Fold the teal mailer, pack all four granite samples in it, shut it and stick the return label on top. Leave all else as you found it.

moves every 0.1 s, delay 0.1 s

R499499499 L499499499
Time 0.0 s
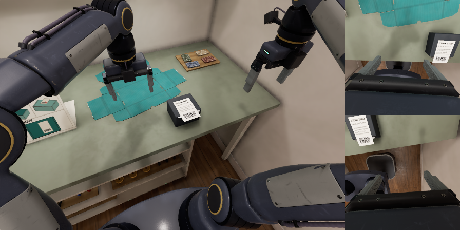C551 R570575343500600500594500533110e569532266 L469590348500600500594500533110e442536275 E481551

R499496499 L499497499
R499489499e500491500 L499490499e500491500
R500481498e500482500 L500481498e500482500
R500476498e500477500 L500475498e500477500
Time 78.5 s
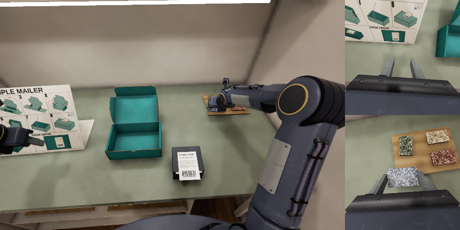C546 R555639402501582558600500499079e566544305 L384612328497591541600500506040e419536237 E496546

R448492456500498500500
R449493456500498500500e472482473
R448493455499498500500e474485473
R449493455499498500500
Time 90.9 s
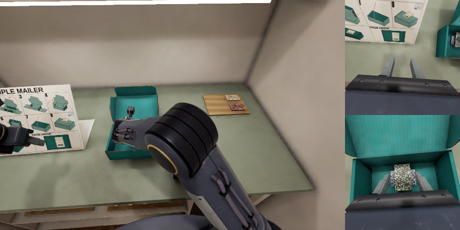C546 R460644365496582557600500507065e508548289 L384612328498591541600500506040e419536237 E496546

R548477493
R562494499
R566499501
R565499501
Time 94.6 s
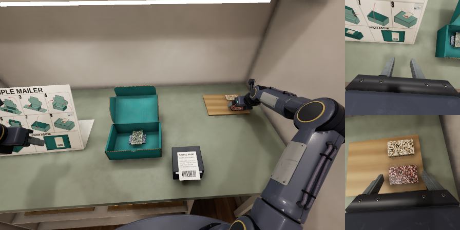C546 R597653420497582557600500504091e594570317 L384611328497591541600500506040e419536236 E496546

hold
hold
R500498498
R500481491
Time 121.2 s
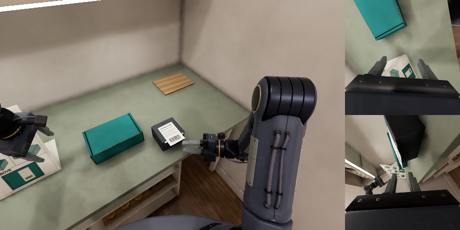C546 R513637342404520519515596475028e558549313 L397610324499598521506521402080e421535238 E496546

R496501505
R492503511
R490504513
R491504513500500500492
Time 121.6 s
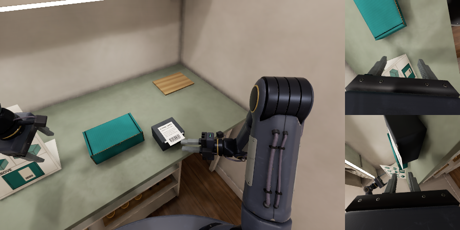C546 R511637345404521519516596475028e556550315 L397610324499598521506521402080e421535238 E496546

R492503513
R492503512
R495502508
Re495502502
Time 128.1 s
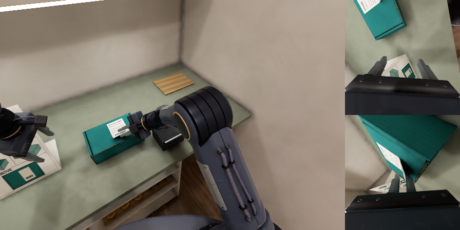C546 R444636359413550503539571441014e517552305 L397610324499598521506521402080e422535238 E496546

R501499499498500499511
R502497496491500494500
R504496494485500488507
R503496495484502483500e483501487
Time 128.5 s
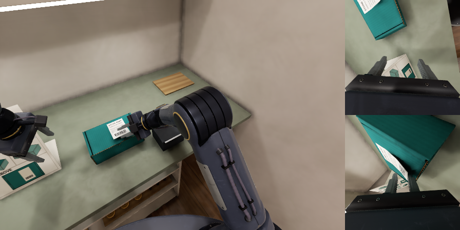C546 R444636358415553500541566437025e516552305 L397610324499598521506521402080e421535238 E496546

R502499498486503480500e476505486
R499501500490504478500
R499503502493505477505
R498503503494506477500
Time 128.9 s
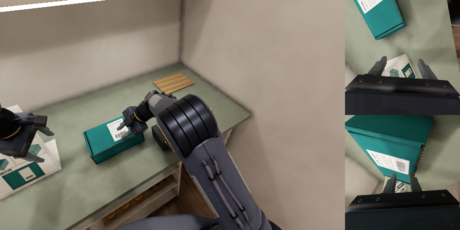C546 R445635358433573490553539425032e508553299 L397610324499598521506521402080e421535238 E496546

R498503503494506476503
R499502503494505476500
R499503503495504478500
R500509501497503486500
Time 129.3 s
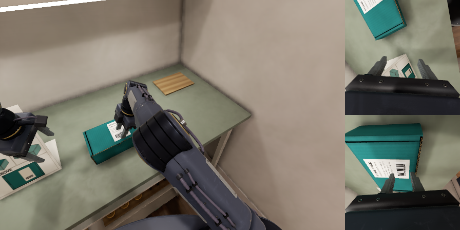C546 R444637359461591487556512418040e497562298 L397610324499598521506521402080e422535238 E496546

R501515499
R502511499
R501503500500500501522
R500497501500500500500
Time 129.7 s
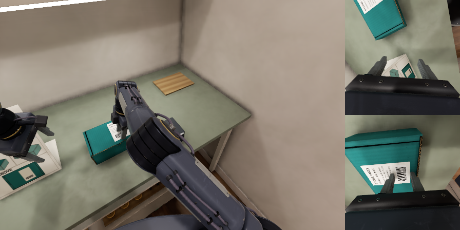C546 R443640360473595486555503417040e493568300 L397610324499598521506521402080e421535239 E496546

R497491506
R489490517
R484495524
R489505518
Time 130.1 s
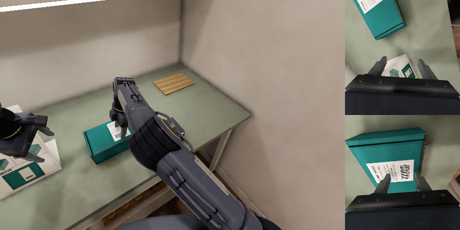C546 R441638363473595486555503417062e493571303 L397610324499598521506521402080e422535239 E496546

R497511506
R500508499
R501501498
R502485498e501499499
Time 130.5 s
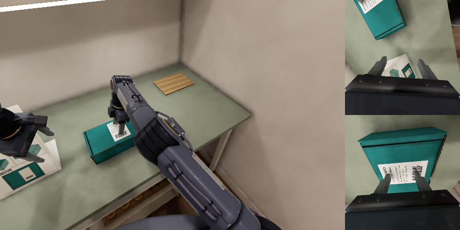C546 R438640368473595486555503417061e494578309 L397610324499598521506521402080e422535238 E496546

R506466498e505491498
R517456495e509477492
R529461493
R536466491
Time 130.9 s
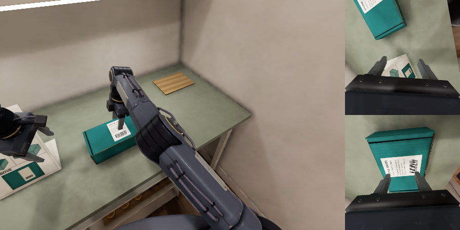C546 R443627367473595486555503417062e497569305 L397610324499598521506521402080e422535238 E496546

R540468491
R540469491
R537472492
R523483494
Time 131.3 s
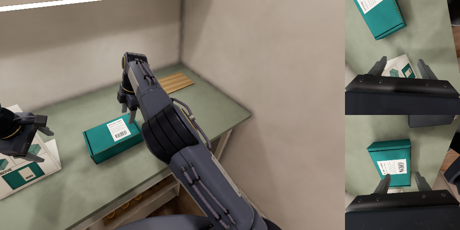C546 R457615364472595486555504417062e503558300 L397610324499598521506521402080e422535238 E496546

R510493497
hold
hold
hold
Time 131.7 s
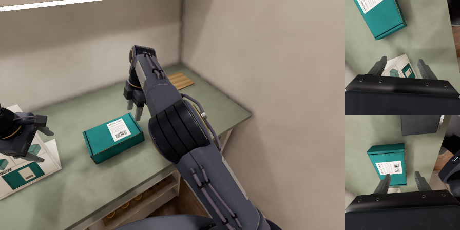C546 R462611363473595486555503417062e506554298 L397610324499598521506521402080e422535238 E496546

hold
hold
hold
hold
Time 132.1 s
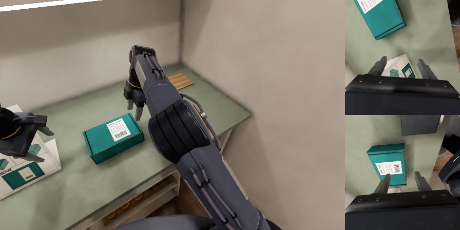C546 R462611363473595486555503417062e506554298 L397610324499598521506521402080e422535238 E496546

hold
hold
hold
hold
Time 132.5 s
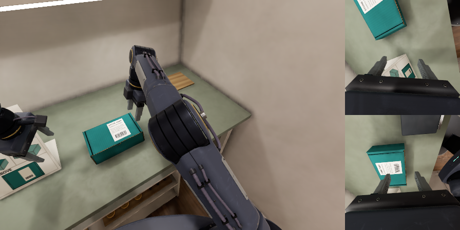C546 R462611363473595485555503417062e506554298 L397610324499598521506521402080e422535238 E496546

done
